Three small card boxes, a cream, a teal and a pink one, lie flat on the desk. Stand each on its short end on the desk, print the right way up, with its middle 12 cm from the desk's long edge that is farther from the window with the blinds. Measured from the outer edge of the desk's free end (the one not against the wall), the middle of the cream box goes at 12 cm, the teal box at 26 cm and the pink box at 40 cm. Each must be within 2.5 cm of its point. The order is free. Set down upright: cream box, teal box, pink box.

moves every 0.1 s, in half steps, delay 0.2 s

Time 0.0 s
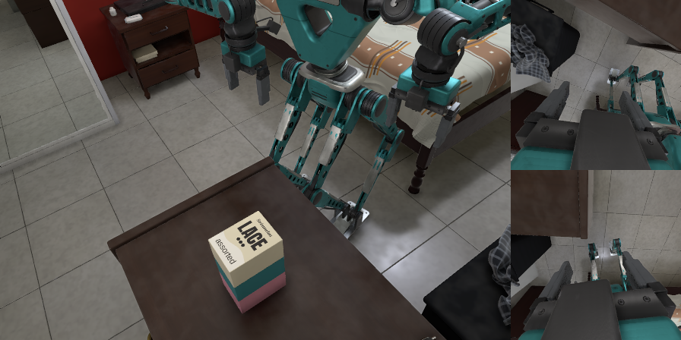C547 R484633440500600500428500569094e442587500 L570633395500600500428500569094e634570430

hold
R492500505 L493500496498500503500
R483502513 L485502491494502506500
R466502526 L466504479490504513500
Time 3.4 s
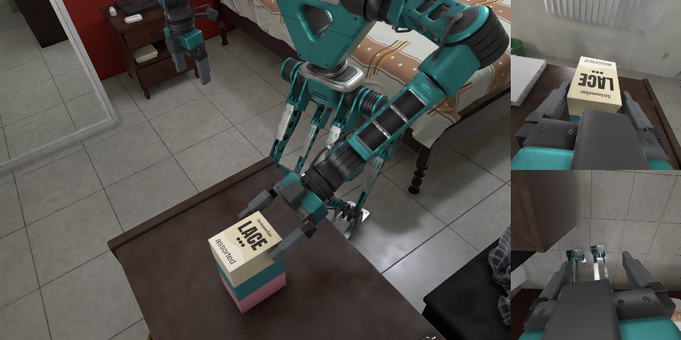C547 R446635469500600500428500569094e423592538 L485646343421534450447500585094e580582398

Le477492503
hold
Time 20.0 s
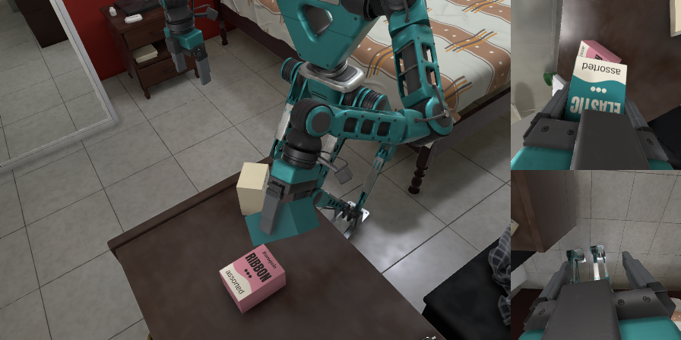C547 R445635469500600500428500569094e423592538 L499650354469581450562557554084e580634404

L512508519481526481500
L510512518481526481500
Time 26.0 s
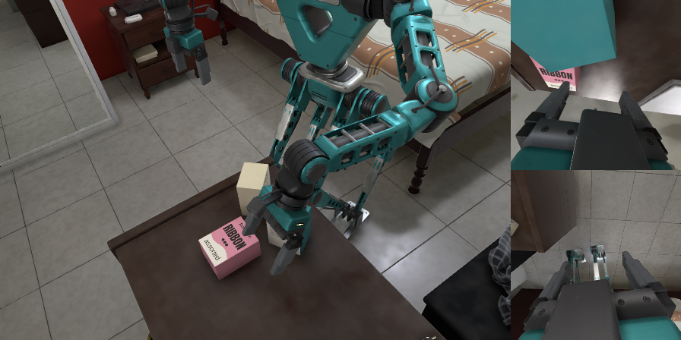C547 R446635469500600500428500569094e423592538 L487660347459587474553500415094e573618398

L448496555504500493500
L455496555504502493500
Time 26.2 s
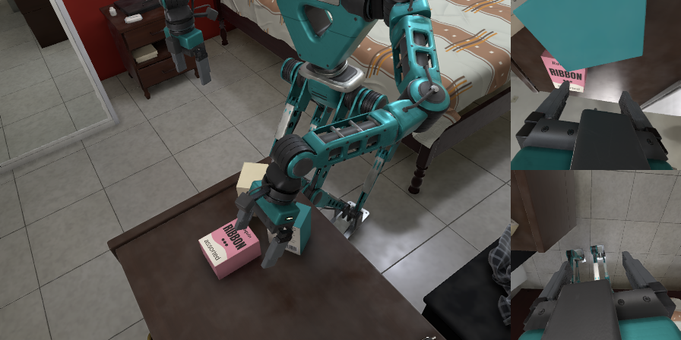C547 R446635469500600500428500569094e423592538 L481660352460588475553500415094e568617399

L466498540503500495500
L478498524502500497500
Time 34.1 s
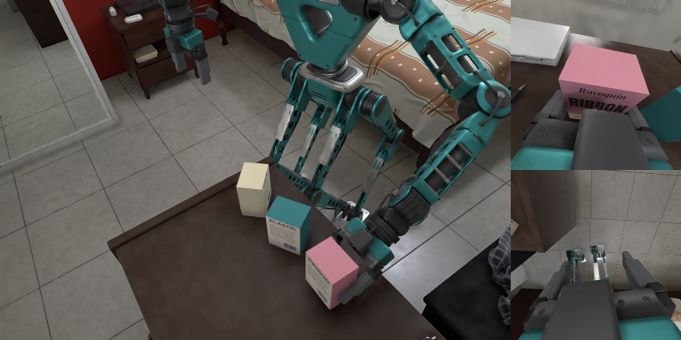C547 R446635469500600500428500569094e423592538 L519672334423542452447500585084e612632411

L499510502
L499522502501500498500
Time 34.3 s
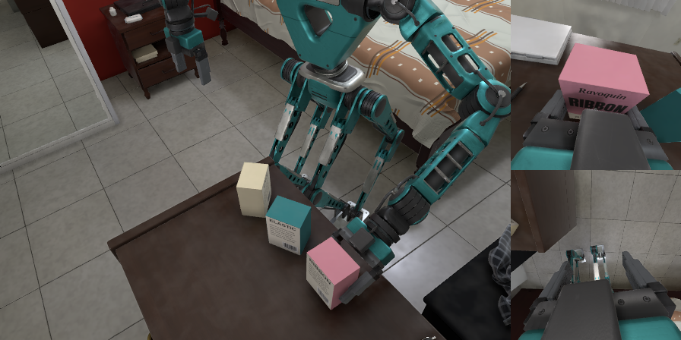C547 R446635469500600500428500569094e423592538 L519672334423542452447500585084e612632411

L502522501
L503516499
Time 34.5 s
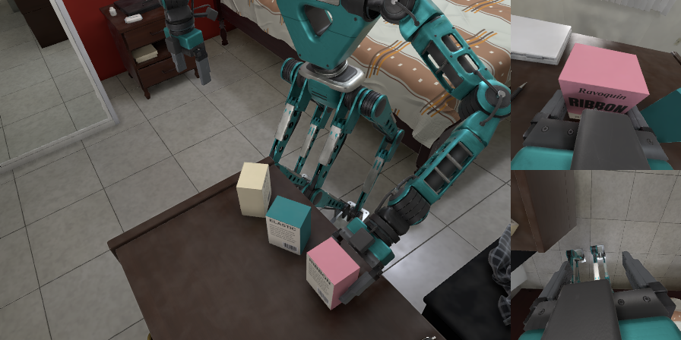C547 R446635469500600500428500569094e423592538 L519673334423542452447500585084e611633411

L502512501
L500508500
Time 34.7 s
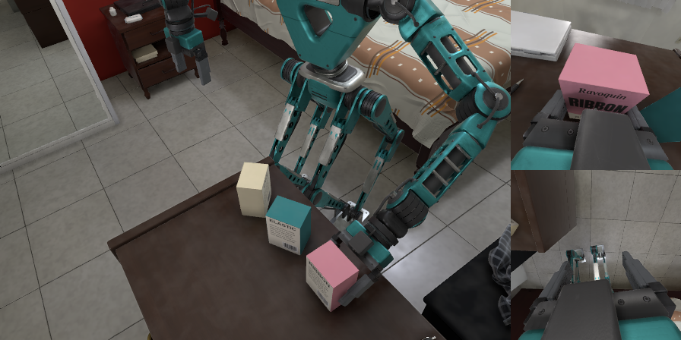C547 R446635469500600500428500569094e423592538 L519675334424543452447500585084e611634412

hold
hold
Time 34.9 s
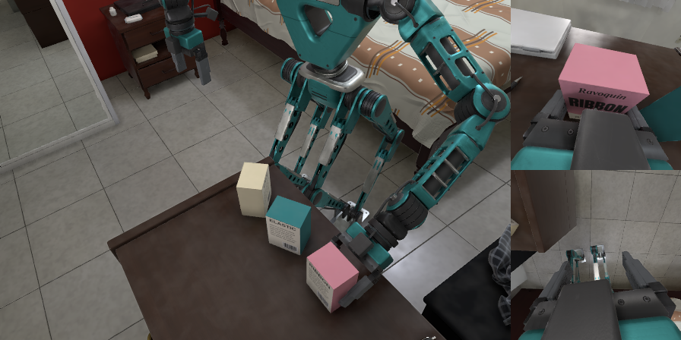C547 R446635469500600500428500569094e423592538 L519676334423543452447500585084e611635412

L500504500502500501510
hold
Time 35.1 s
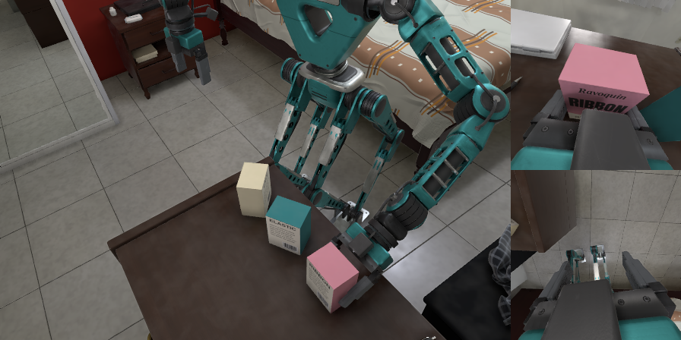C547 R446635469500600500428500569094e423592538 L519676334423542452447500585084e611635412

hold
hold
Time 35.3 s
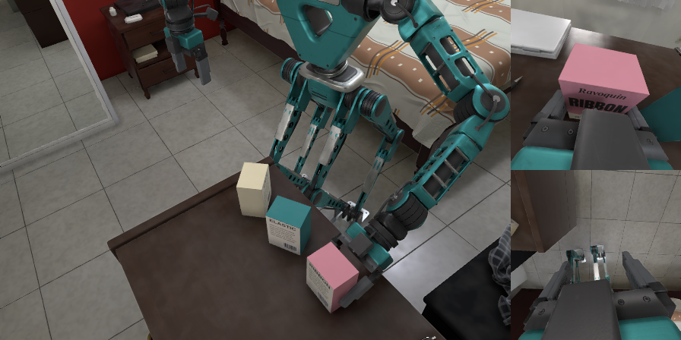C547 R446635469500600500428500569094e423592538 L519676334423542452447500585084e611635412

hold
hold
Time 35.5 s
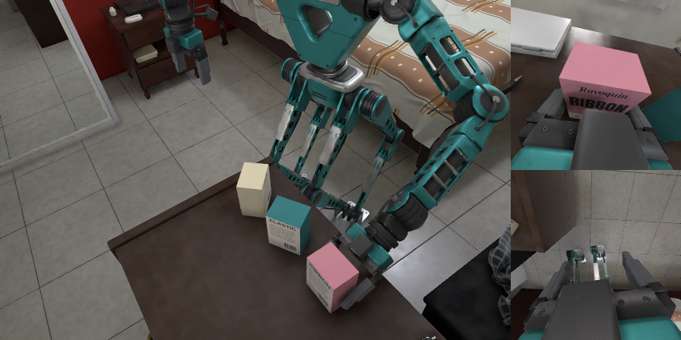C547 R446635469500600500428500569094e423592538 L519677334423543452447499585094e610635412

hold
L510494506501500498500
L522488513503500495500
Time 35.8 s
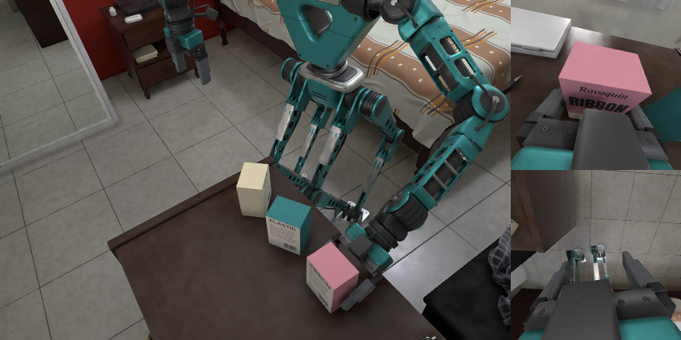C547 R446635469500600500428500569094e423592538 L519677334423542452447499585094e610635412

L539480524505500491500
L554472535507500488500
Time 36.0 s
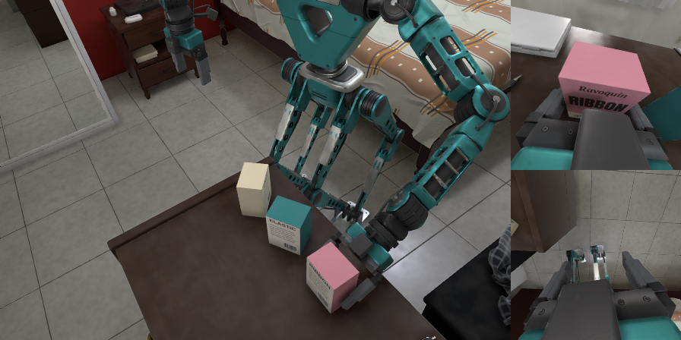C547 R446635469500600500428500569094e423592538 L521676335424544452447499585094e613632412

L566470542510500483500
L567468543512500479500
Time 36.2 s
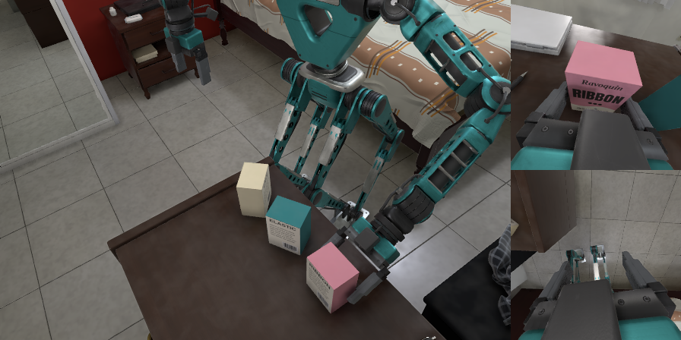C547 R445635469500600500428500569094e423592538 L526674338426548453447499585094e620623412

L562470540511502481500
L555474536510502487500
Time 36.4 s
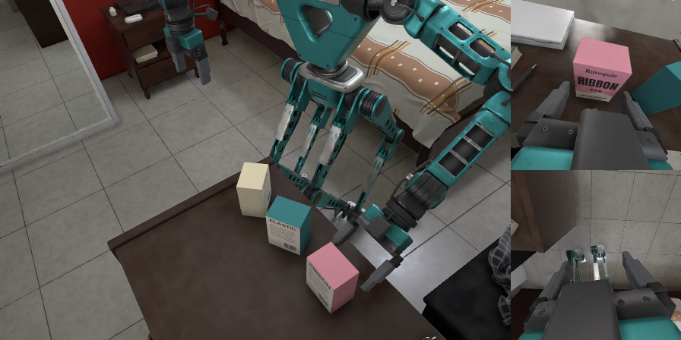C547 R446635469500600500428500569094e423592538 L535669344430557456446500584094e626613414

L540482527508500491500
L523488516504500493500
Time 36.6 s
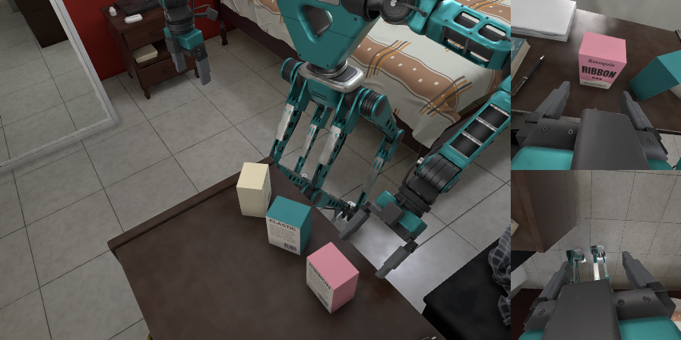C547 R446635469500600500428500569094e423592538 L540667347433561458447500585094e630604416

L510496506
hold
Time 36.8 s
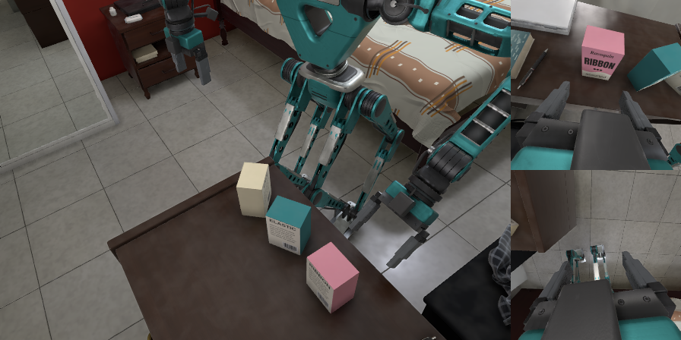C547 R446635469500600500428500569094e423592538 L544665350435564459446499584094e631600417

L500500500
hold
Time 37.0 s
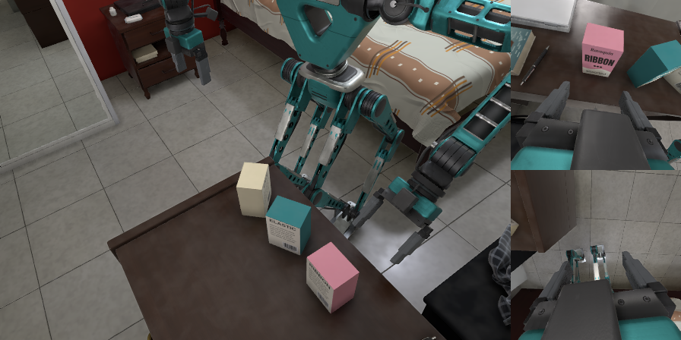C547 R446635469500600500428500569094e423592538 L545665351435565460447499585094e631600417

hold
hold
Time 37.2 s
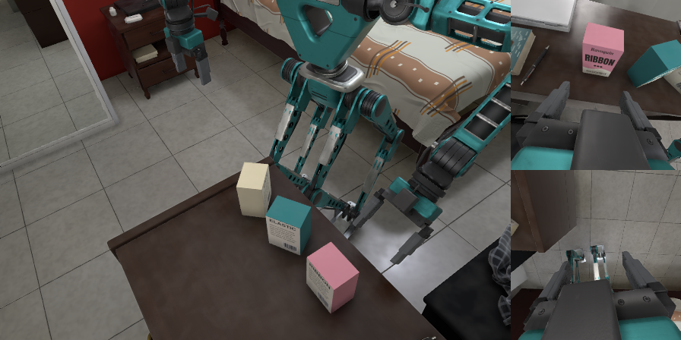C547 R446635469500600500428500569094e423592538 L545665351435565460447499585094e631599417

hold
hold
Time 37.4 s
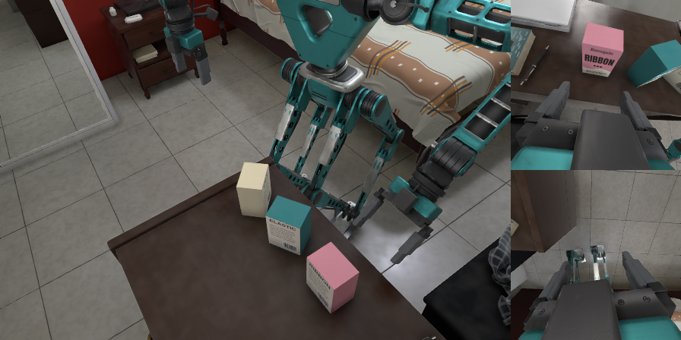C547 R446635469500600500428500569094e423592538 L545665351435565460447499585094e631599417

hold
hold
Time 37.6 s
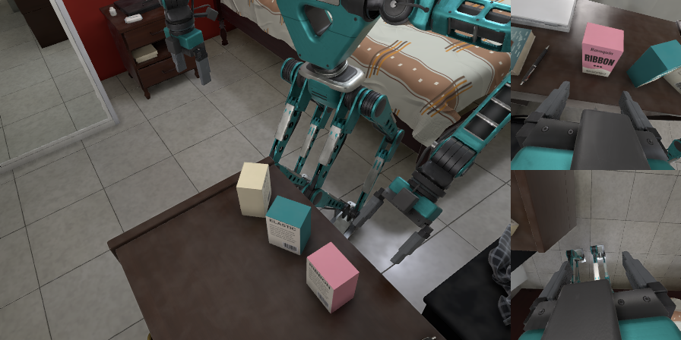C547 R446635469500600500428500569094e423592538 L545665351435565460447500585094e631599417

hold
hold
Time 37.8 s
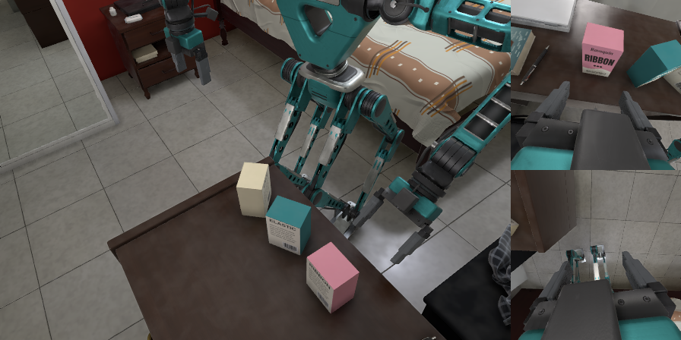C547 R446635469500600500428500569094e423592538 L545665351435565460447500585094e631600417

done
